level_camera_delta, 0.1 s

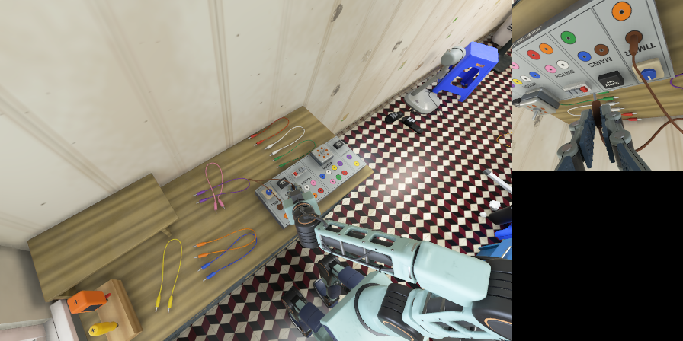R 171 780 341, 4 71 71, -91 32 -27, 11. Base. Camera 952, 4 88 47, 100 -4 0

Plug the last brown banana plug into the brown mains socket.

R508520487501521520495
